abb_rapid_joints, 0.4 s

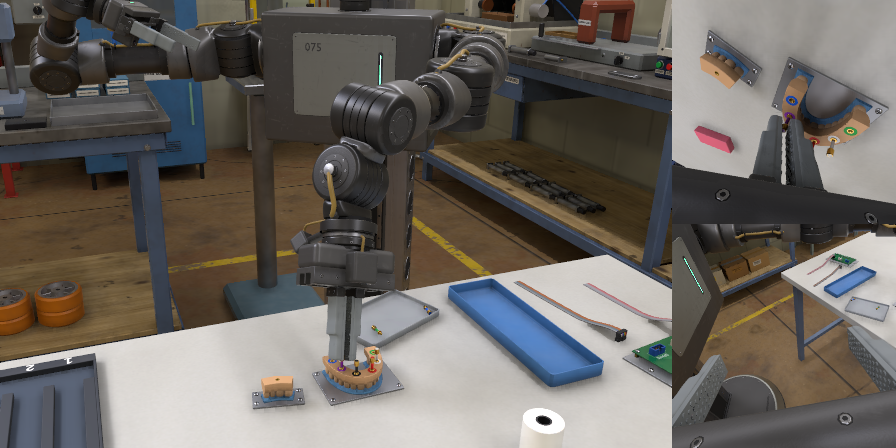R joints 75 63 -25 122 -66 51 -97, 379 -227 339, -8 90 -42, 99 13 10, 110. L joints 90 5 -85 31 -66 -22 -25, 806 192 50, 51 10 -86, -63 72 -29, 6. Torso joints 607. Camera 1464 377 480, -89 -26 -37, -28 96 0
T_ROB_R: MoveAbsJ [75.1,63.3,-25.3,122.4,-65.8,50.8,-97.2], vmax, fine, tool0;
T_ROB_R: g_MoveTo 110.0;
T_ROB_L: MoveAbsJ [89.6,5.4,-85.3,31.5,-65.8,-21.8,-24.5], vmax, fine, tool0;
T_ROB_L: g_MoveTo 5.8;
Set_torso [606.5];

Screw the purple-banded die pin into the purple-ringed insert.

T_ROB_L: MoveAbsJ [91.1,5.2,-91.8,32.7,-65.1,-16.6,-43.1], vmax, fine, tool0;
